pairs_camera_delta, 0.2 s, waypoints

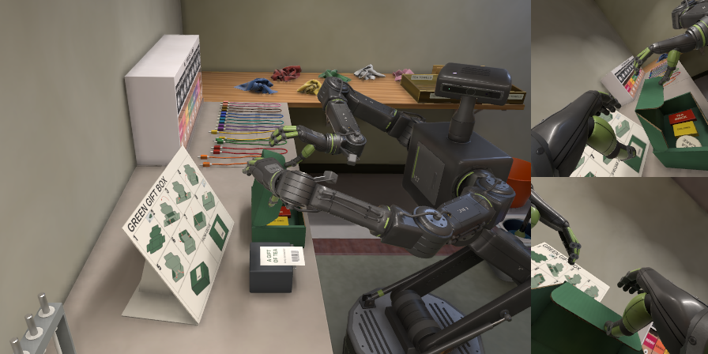R 45 -69 1265, -86 49 17, -50 -72 -47, 70, tips 15 4 124, 21 89 126, 4 89 125, -12 89 122, -27 91 109. L -1 24 1113, -24 48 85, 34 86 -38, 79, tips 15 0 125, 21 -94 125, 4 -94 125, -13 -94 122, -28 -96 107. Base. Camera 804, 2 -87 -49

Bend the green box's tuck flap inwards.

R: position x=-8 y=+13 z=+7 rotation rx=+0.1 ry=+0.1 rz=-0.2 grip=+6 thumb thumb_x=+0 thumb_y=-6 thumb_z=-1 index index_x=+0 index_y=+0 index_z=+0 middle middle_x=+0 middle_y=+0 middle_z=+0 ring ring_x=+0 ring_y=+0 ring_z=+0 little little_x=+0 little_y=+0 little_z=+1 | L: position x=+0 y=+0 z=+0 grip=+1 thumb thumb_x=+0 thumb_y=+1 thumb_z=+0 index index_x=+0 index_y=+0 index_z=+0 middle middle_x=+0 middle_y=+0 middle_z=+0 ring ring_x=+0 ring_y=+0 ring_z=+0 little little_x=+0 little_y=+0 little_z=+0 | base forward=+0 left=+0 turn_left=+0.0
